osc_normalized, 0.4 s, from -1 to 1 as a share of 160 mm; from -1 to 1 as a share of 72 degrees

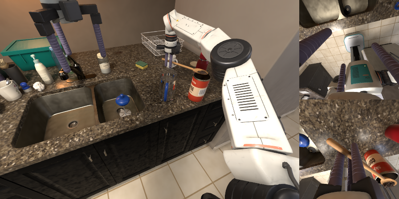R 777 -440 1074, 2 -4 -100, 50 -86 5, 20. L 544 15 1303, 0 0 -100, 0 -100 0, 116. Camera 133 -34 1467, 68 -28 -68, -39 -92 0

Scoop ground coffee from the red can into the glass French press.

[0.009, 0.062, 0.030, 0.002, 0.000, 0.014, 1.00, 0.000, 0.000, 0.000, 0.000, 0.000, 0.000, -1.00]
